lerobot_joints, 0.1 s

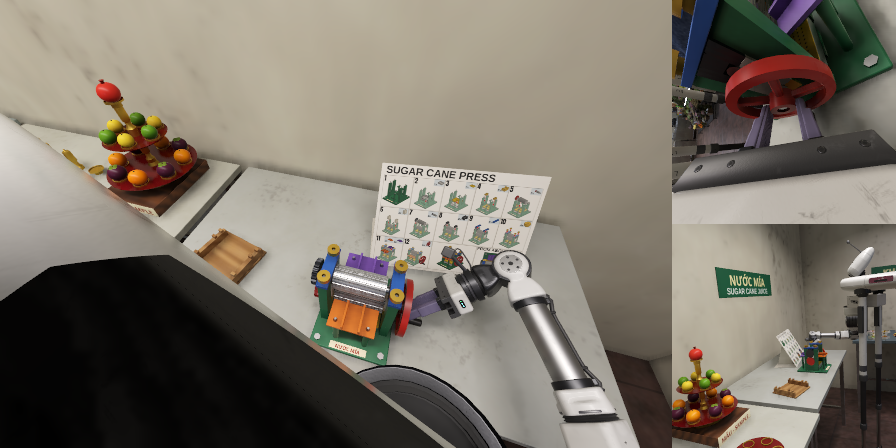R joints 73 63 -96 111 121 -98 -45, 537 38 91, -60 60 -53, 77 24 -59, 33. Torso joints 682. Base. Head 34 49. Camera 235 44 671, 54 37 -75, 57 -82 0
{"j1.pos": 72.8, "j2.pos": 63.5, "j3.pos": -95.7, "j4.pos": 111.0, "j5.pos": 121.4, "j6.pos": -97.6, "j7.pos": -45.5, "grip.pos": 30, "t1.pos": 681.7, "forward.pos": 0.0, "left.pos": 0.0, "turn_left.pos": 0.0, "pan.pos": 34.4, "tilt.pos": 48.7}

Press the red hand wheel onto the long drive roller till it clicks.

{"j1.pos": 72.8, "j2.pos": 63.4, "j3.pos": -95.8, "j4.pos": 111.2, "j5.pos": 121.4, "j6.pos": -97.5, "j7.pos": -45.3, "grip.pos": 39, "t1.pos": 681.9, "forward.pos": 0.0, "left.pos": 0.2, "turn_left.pos": 0.0, "pan.pos": 34.4, "tilt.pos": 48.7}
